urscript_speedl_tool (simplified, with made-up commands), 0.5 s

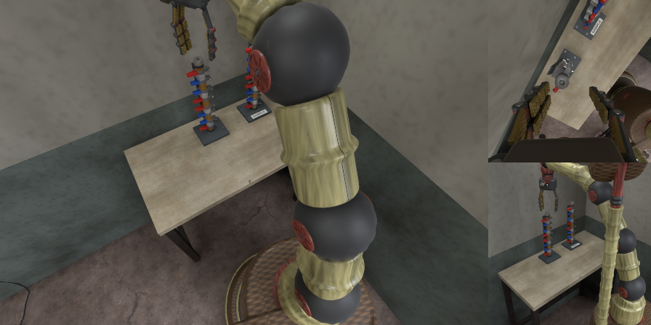R -126 394 611, -1 100 0, 91 1 -42, 72. Base. Camera 1498, 0 85 52, 100 0 0

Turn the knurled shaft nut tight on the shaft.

speedl(in_tool([-0.107, 0.140, -0.027, 0.01, 0.00, -1.37]), a=5)
rq_move(0)
set_base([0.000, 0.000, 0.000])
